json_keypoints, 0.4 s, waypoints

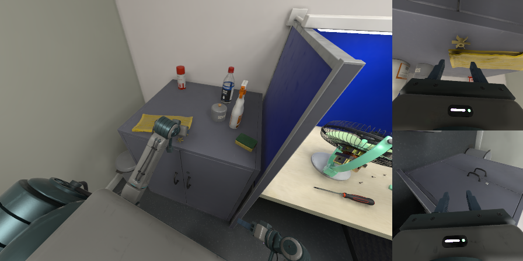R 365 -88 716, 24 70 -67, -14 71 70, 42. L 566 336 957, 68 14 -72, -21 98 0, 62. Camera 126 37 1465, 65 31 -70, 43 -90 0
{"right": {"points": [336.3, -172.6, 795.6, 369.8, -109.9, 694.0, 361.2, -66.1, 737.2]}, "left": {"points": [484.7, 318.3, 1043.6, 557.3, 375.8, 957.0, 574.3, 295.4, 956.9]}}

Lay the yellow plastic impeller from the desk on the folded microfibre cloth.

{"right": {"points": [336.5, -172.9, 795.4, 370.0, -110.2, 693.8, 361.4, -66.4, 737.0]}, "left": {"points": [420.7, 308.0, 982.4, 525.2, 372.3, 950.3, 542.4, 292.0, 950.3]}}
